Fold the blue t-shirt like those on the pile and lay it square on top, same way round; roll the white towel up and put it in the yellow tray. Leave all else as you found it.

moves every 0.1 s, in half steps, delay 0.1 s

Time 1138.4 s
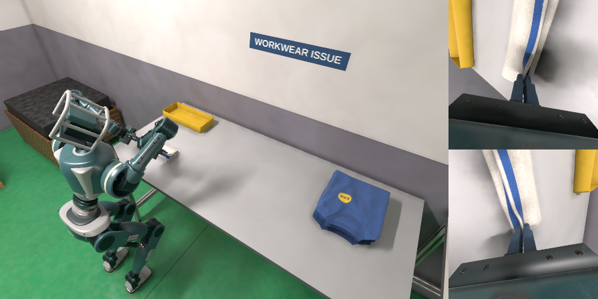C541 R406770550536579550546439564005e432677489 L357771583536579550455561436004e277696588

R497506497 L497506497
hold
L500500500
hold
R499500499
R497500494496500504500 L496500496497500503500
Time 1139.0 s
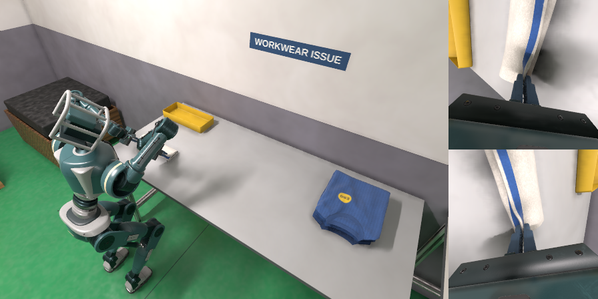C541 R406771550536579550546439564005e432678490 L356772582536579550455561435004e277697589

R494502492492500506500 L491502489493500507500
R493502490490500507500 L491502486489500509500
R491502489489500509500 L491502486487500507500
R491502489489500509500 L490500485489500506500
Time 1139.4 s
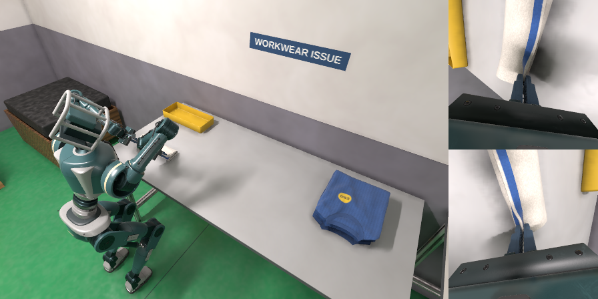C541 R404772548533583546548444567005e433678489 L355772580532583546452556433004e277696588

R491502489487500507500 L490502485489500509500
R491502489487500507500e500494494 L490502487489500509500
R493502490489500509500e501494493 L491502489489500509500
R496500493 L494500492
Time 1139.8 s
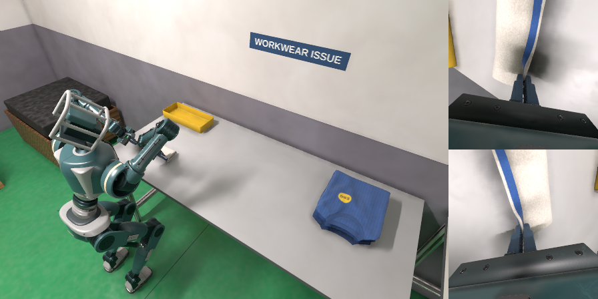C541 R403772546528588538551453572005e434677488 L353773577527588539449548428004e276695588

L498500496497500503500
hold
hold
R503484503 L503484503e494484494
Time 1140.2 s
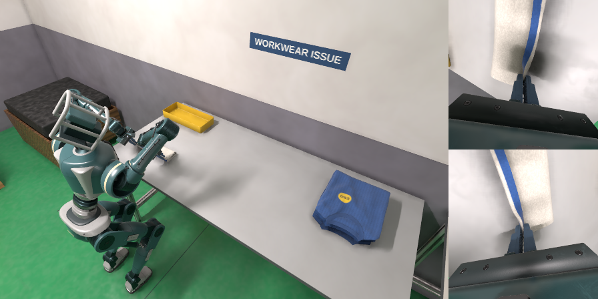C541 R402772545526590536552456573005e434677487 L352773576525590536448544427004e276694588

R504470504 L504466507
R503462506499500501500 L504460507
R504464507 L506460508
R510464513 L509462514
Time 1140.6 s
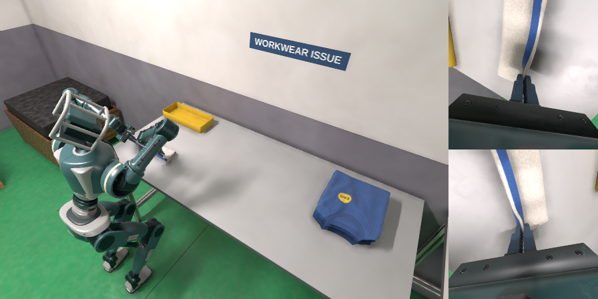C541 R403767546525590536552456573005e434675484 L353767577525590536448544427004e274691586

R515466519 L513464518
R515466522 L516464524
R515468519 L515464522
R513472515 L510468515
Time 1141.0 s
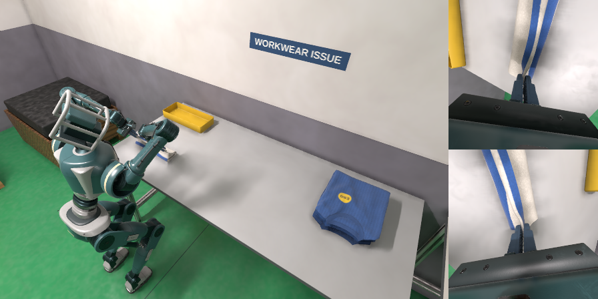C541 R406758550525590536552456573005e435673479 L356758582525590536448544427004e273688584

R509474511e497492492 L507472510
R504476507e494490492 L504474507
R503480506 L503478503
R496494496499500501500 L496494493497500500500e494494494
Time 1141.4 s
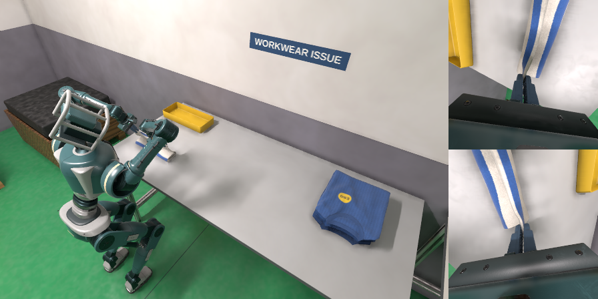C541 R407753552526590536552456573005e435672478 L357752584525590536448544427004e272687583

R488510483497500503500 L487510482496500502500e493496496
R482516475494500503500 L481516476496500502500
R482518475 L482518475496500504500
R485520481496500502500 L485522478496500504500
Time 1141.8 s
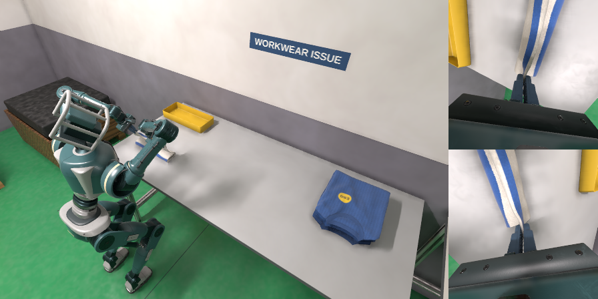C541 R405754549524591534553458574005e435672478 L354753580525591534448542426004e271686583

R490520485496500504500 L488522483496500504500
R490520485496500504500 L488522486494500503500
R490520485494500503500 L490522485494500503500
R490520485 L490522485494500503500
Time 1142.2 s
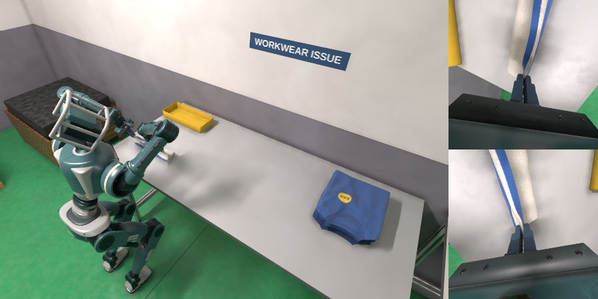C541 R403758546522592532554461575005e435673478 L352757576522592532447539425004e271688583

R491522486497500503500 L490524485496500504500
R493522490496500504500 L491524489496500504500
R496522493e497504511 L494524492
R494522494496500502500 L496524493494500503500
